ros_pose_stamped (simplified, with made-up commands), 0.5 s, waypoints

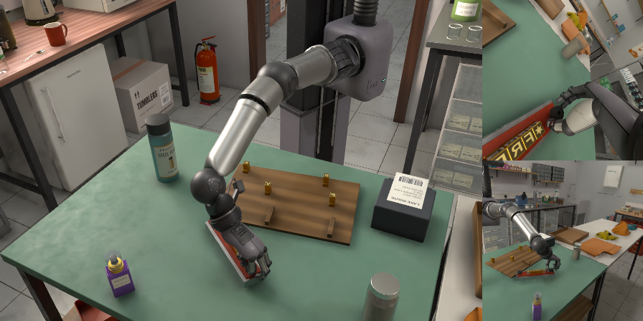R 334 -656 40, 0 -1 -100, 99 17 0, 32, tips 13 17 104, 20 62 105, 5 61 105, -9 34 55. Base. Camera 800 -1007 749, -65 47 -59, 62 79 -5
pose: {position: {x: 0.3338, y: -0.6559, z: 0.0404}, orientation: {x: 0.644, y: 0.765, z: -0.004, w: 0.001}}
gripper: {position: 0.0318}
thumb: {thumb_x: 0.0127, thumb_y: 0.0170, thumb_z: 0.1044}
index: {index_x: 0.0201, index_y: 0.0615, index_z: 0.1052}
middle: {middle_x: 0.0050, middle_y: 0.0612, middle_z: 0.1050}
ring: {ring_x: -0.0086, ring_y: 0.0337, ring_z: 0.0550}
base: {forward: 0.0000, left: 0.0000, turn_left: 0.000}

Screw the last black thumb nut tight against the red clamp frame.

pose: {position: {x: 0.3315, y: -0.6567, z: 0.0409}, orientation: {x: 0.623, y: 0.782, z: -0.002, w: 0.002}}
gripper: {position: 0.0256}
thumb: {thumb_x: 0.0127, thumb_y: 0.0220, thumb_z: 0.1044}
index: {index_x: 0.0201, index_y: 0.0565, index_z: 0.1053}
middle: {middle_x: 0.0050, middle_y: 0.0572, middle_z: 0.1050}
ring: {ring_x: -0.0085, ring_y: 0.0337, ring_z: 0.0551}
base: {forward: -0.0001, left: 0.0000, turn_left: 0.000}
